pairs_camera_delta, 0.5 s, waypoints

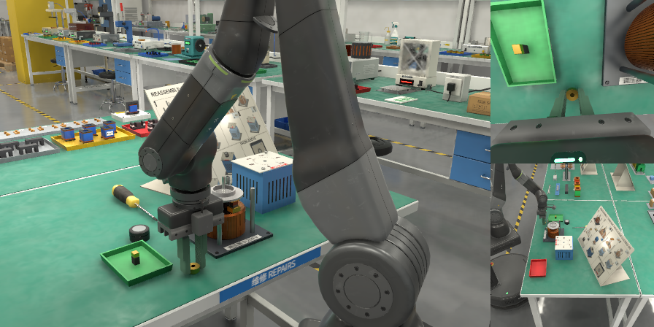R -96 183 858, -1 95 32, 77 -20 60, 22. Base. Camera 469, 1 -95 -32

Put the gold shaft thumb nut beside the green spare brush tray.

position x=-1 y=+0 z=-1 rotation rx=+0.5 ry=+0.0 rz=+0.0 grip=+40 | base forward=+0 left=+0 turn_left=+0.0
